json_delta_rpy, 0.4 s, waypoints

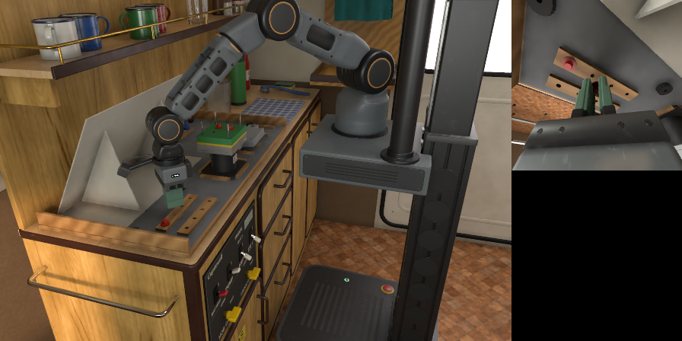R 425 407 856, 0 0 -100, 74 -68 0, 11. Base. Camera -79 1121 1341, 34 -83 -44, -93 -37 -2

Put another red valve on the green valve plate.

{"arm": {"position": {"x": 1.6, "y": -125.1, "z": 71.3}, "rotation": {"roll": 0.3, "pitch": 0.0, "yaw": -15.8}, "grip": 0.08}}
